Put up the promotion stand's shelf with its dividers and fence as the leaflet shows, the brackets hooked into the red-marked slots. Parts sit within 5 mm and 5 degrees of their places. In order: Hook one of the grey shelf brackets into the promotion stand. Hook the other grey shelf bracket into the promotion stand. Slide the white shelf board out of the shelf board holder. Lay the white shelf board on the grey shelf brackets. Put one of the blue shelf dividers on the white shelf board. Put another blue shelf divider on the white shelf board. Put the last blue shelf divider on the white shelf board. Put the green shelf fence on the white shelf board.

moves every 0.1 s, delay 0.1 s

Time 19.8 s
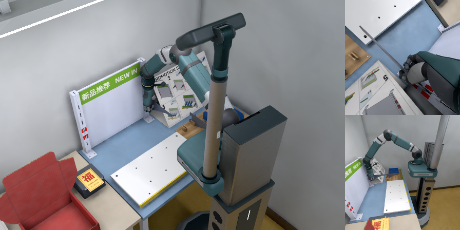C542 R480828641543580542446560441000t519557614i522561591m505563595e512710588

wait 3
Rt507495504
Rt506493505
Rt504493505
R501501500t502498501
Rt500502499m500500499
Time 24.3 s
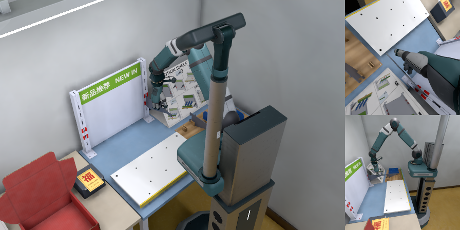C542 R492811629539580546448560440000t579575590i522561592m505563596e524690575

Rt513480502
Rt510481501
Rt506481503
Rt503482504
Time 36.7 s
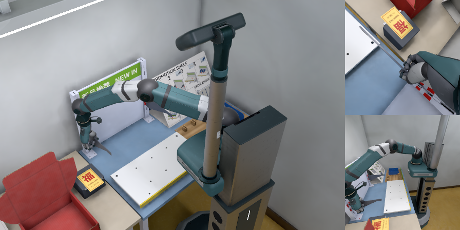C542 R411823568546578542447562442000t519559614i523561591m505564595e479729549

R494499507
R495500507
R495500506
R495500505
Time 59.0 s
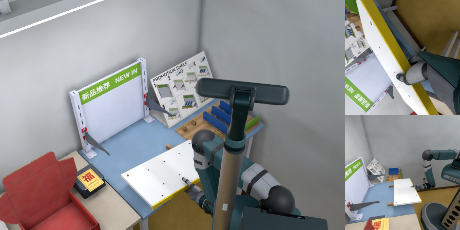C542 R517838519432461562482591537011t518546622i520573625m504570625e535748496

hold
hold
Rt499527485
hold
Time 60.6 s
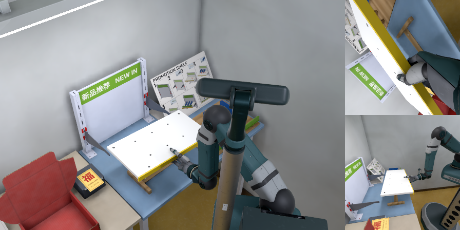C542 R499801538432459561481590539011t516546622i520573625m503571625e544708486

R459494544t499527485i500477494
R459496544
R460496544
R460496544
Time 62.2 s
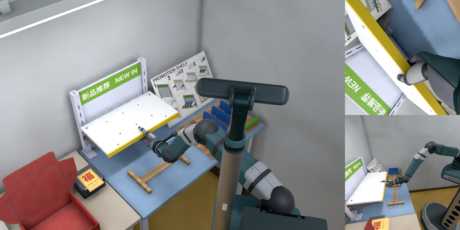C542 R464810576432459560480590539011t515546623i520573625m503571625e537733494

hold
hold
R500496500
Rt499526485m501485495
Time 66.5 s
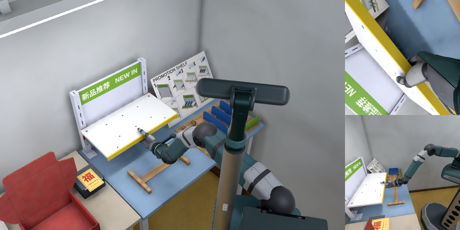C542 R463815577431460561481590539029t515535623i520580625m503578625e536737494

Ri501505500m501504500
Rt500493500i500494500m500494500
Ri500488500m500491500
Ri500491500
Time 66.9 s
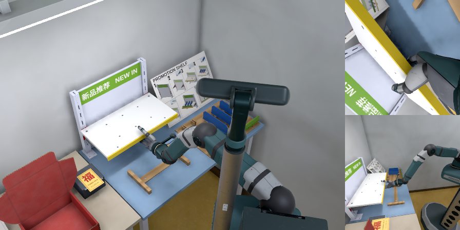C542 R463815577431460560481590539055t515514625i521585625m504583625e536738494

hold
hold
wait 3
R500501501
hold
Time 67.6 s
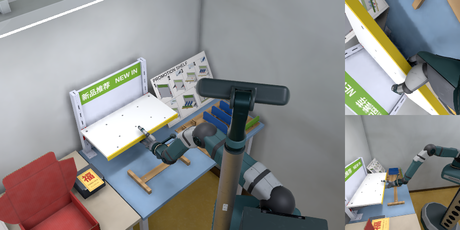C542 R463815577431460561481590539052t515514625i521581625m504581625e536738494

hold
hold
R500501500498500498500
R500503500496500496500
R500504499494500495500
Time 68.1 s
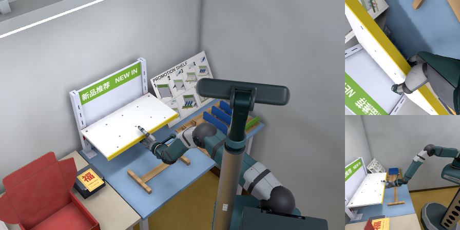C542 R463816577431461561482591538052t515514625i521581625m504581625e536738494

R503504496494500495500
R511502488494500495500
R519501480495500495500
R523499475496500496500
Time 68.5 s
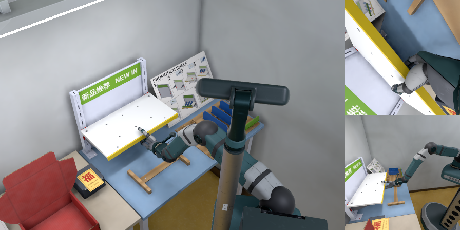C542 R465818574428473564490595529052t515514625i521581625m504581625e537730493

R522500476496500497500
R517500482497500498500
R511499488498500498500
R506500493
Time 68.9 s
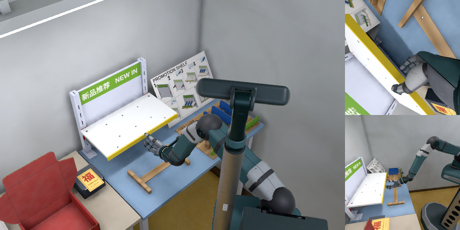C542 R473818566427478565494597525052t515514625i521581625m504581625e539724492

R503500497
R501500499
hold
hold
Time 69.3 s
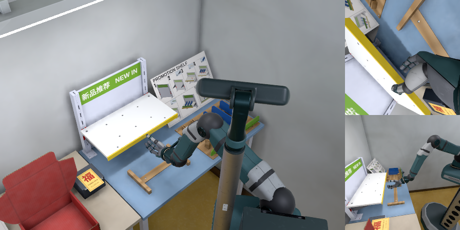C542 R475818564427480565495597524052t515514625i521581625m504581625e539722491

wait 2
Rt505502500i500503500
Rt529515499i501516499m500512502
Rt550539487i503544488m500538499
Rt550560469i505553477m500559488
Rt523571455i505544475m501558476
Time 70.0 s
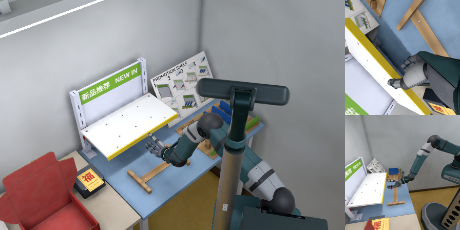C542 R475818564427480565495597524055t541526624i522598624m504594627e539722491

Rt493559459i503522483
Rt484534476i501510490
Rt493511491i500501498m500504496
Rt497502500i499484510m500491507
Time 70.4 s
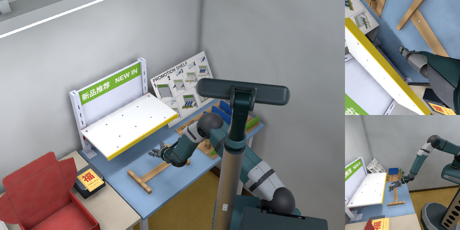C542 R475818564427480565495597524032t562599577i527641600m505651605e539722491

Rt502497502i497459514m500467516
Rt501497504i497449507m500445511
Ri498456496m500448501
Rt503496502i499477494m500467495
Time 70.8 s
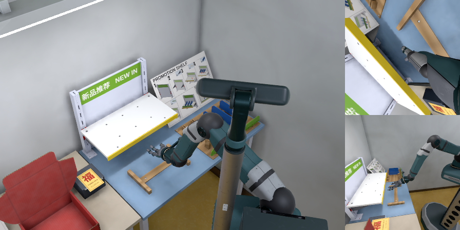C542 R475818564427480565495597524000t562599578i524596611m505609619e539722491

Rt503498500i500491496m500487496
Rt502498500i500497498m500493497
Rm500496497
R504500499501499498500i499486492m500483490
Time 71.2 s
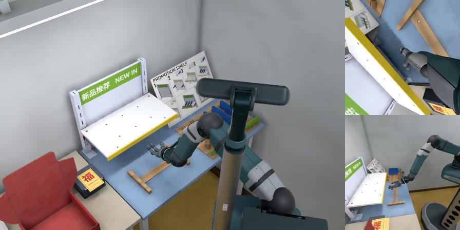C542 R475818564427480565495597524000t564596579i523581606m505587613e539722491

R511500496503498494500
R521500493506496488500i499487493m500486492
R531500490509494482500i500495497m500495496
R541502486511491476500t499500500i500497498m500497498
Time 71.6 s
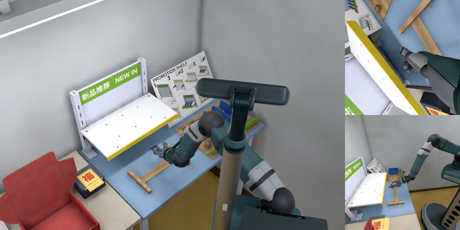C542 R480818562422485561505595530000t564596579i522567597m505569603e542718491

R550503483512489471500t498501500i500497497m500496497
R556503482513487467500t496502500i500496496m500495496
R559503482513485466500t495502500i500495495m500494495
R559504481511484466500t494502499i500495495m500495495
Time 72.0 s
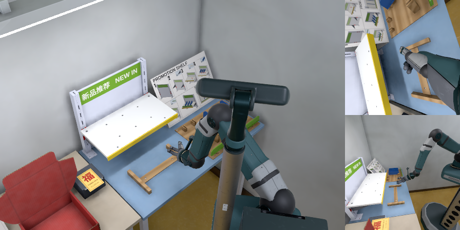C542 R498820556413507549533582547000t563596579i522563594m505565600e549711492

R559504481510483466500t503498501i500499499m500499498
R559504481508482466500t505498501
R560505482506481466500
R561505482505480466500
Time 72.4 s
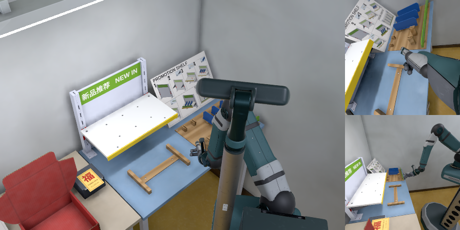C542 R522823547416543532552552567000t562596580i522560591m505562596e561702492

R561504482503479466500
R562504481501478467500
R562504482499477468500
R563504482497476469500
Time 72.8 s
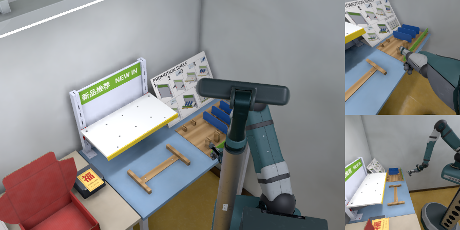C542 R548827539439578513548523585000t564596580i522561592m505562596e574694491

R564503482495476470500
R564503482494475472500
R565502483492474473500
R566502483491472475500
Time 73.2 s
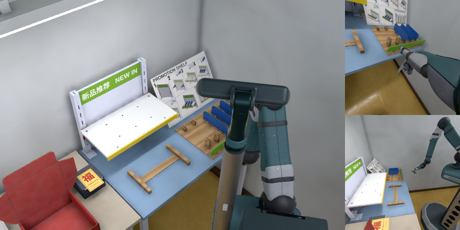C542 R575829531475597494523512597000t564596580i522561592m505562596e587689488

R566501483489471476500
R566501484488471479500
R567501484487471481500
R568501484486470484500
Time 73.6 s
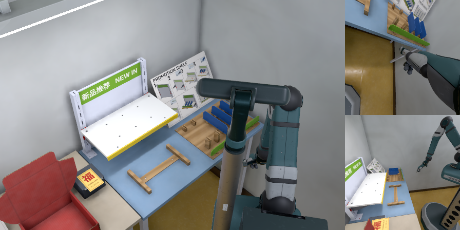C542 R602829523514597478489524597000t564596580i522561592m505562596e599687485

R569500484486469486500
R568500485486468488500
R568501485486468491500
R568501485486468493500
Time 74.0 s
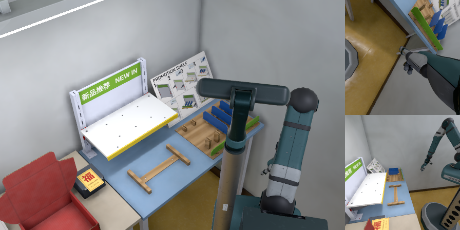C542 R630829517544586474457546578000t564596580i522561592m505562596e611687483

R568501484487467496500
R567502484487467498500
R566502485488467500500
R561502487491470502500
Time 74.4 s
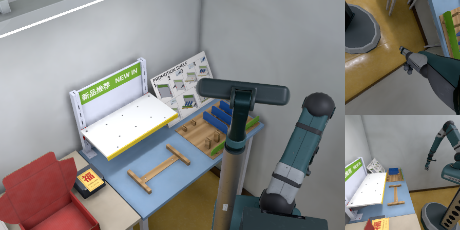C542 R660830511561578485430562536000t564596580i522561592m505562596e629692480

R553502488493473503500
R541502491495479503500
R528501495497486503500
R517501498498492502500
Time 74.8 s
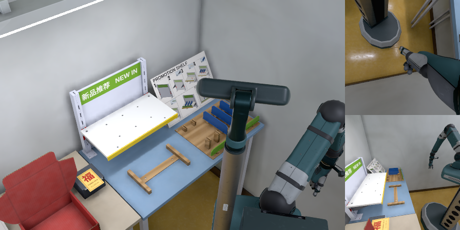C542 R678830507561579498421561505000t564596580i522561592m505562596e637696478

hold
R502500500
hold
hold
hold
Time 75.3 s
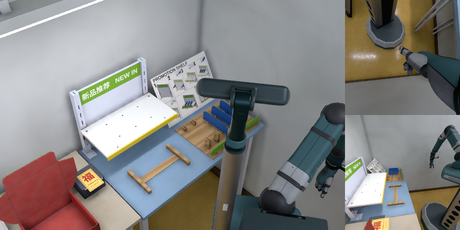C542 R683831507560580501420560498000t564596580i522561592m505562596e639698477

hold
R499500501
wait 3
Rt503492505
Rt501493504
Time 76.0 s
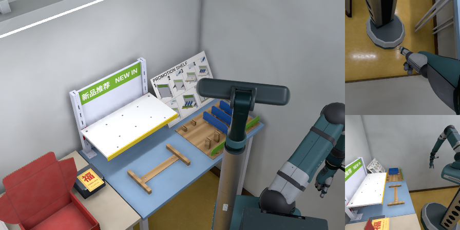C542 R683831507560580501420560498000t564596580i522561592m505562596e639698477

Rt511486506
Rt520478506
Rt522476505
Rt517477504
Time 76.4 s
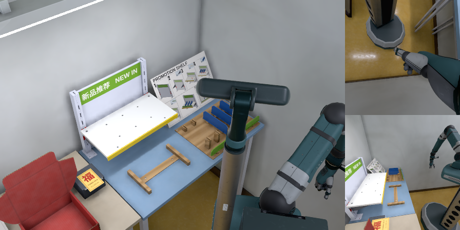C542 R683831507560580501420560498000t578578588i522561592m505562596e639698477

Rt511480503
Rt508481503
Rt506481503
Rt504481503
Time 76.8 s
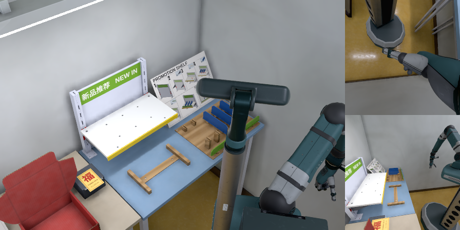C542 R683831507560580501420560498000t593553592i522561592m505562596e639698477

Rt502482504
Rt501481503
Rt500481503 B501500501
Rt496481505 B504500506
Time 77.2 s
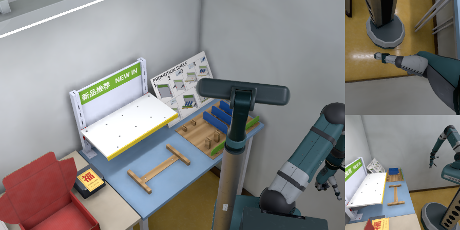C542 R683831507560580501420560498018t596529597i522561592m505562596e639698477

Rt496481503 B511500515
Rt494481503 B520500525
Rt494481502 B529501531
R500501502t495486501 B536501538
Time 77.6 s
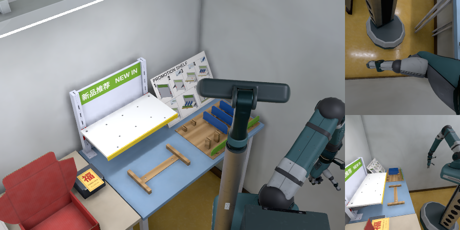C542 R677831519560580505420560493037t591509601i522561592m505562596e636698484

Rt495491503 B542501547
R499500501t489494507 B548501556
Rt486496509 B553502564
R499500501t485497509 B557502571
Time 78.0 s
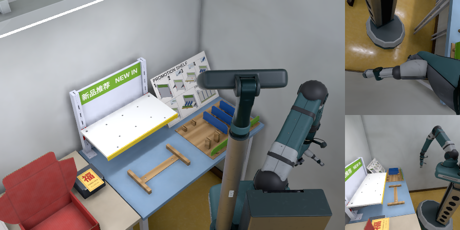C542 R661831550558580515422560480050t581496606i522561592m505562596e627698507

R499500501500499500500t483497508 B559503576
Rt481498508 B561503580
Rt481498507 B561503582
Rt481499506 B560503580
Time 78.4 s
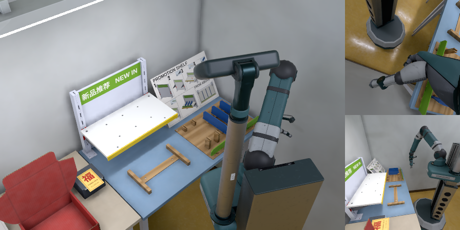C542 R631831588553580528429560462054t560493617i522561592m505562596e608698538

Rt479499505 B558503580
Rt478500504 B555503576
Rt477501503 B551503570
Rt477502502 B545502562
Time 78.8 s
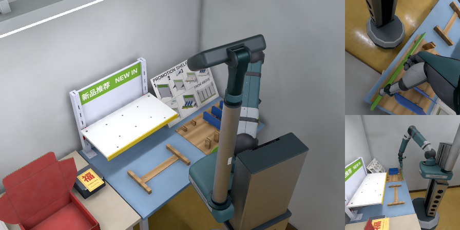C542 R593831617546580539439560448055t534492623i522561592m505562596e582698563

B539502553
B532501544
R501500499 B525501534
B516500522
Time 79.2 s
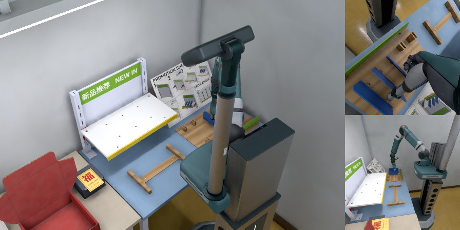C542 R566831630540580545448560439053t515494625i522561592m505562596e561698577

R502499499 B507500512
R502499499501501500500
hold
R500500500500500500500
